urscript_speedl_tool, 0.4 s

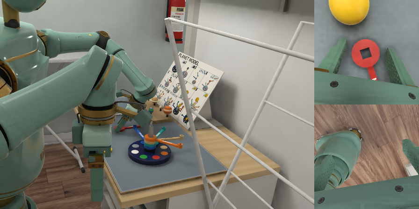R -91 356 516, 0 100 0, 15 0 -99, 110. L -122 575 1201, -51 86 4, 9 0 100, 62. Base. Camera 601, 2 36 93, 100 -7 0

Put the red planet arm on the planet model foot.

speedl(in_tool([0.000, 0.000, 0.000, 0.00, 0.00, 0.00]), a=5) # right
rq_move(0) # right
speedl(in_tool([-0.001, 0.000, 0.003, 0.00, 0.00, 0.00]), a=5) # left
rq_move(204) # left
set_base([0.000, 0.000, 0.000])
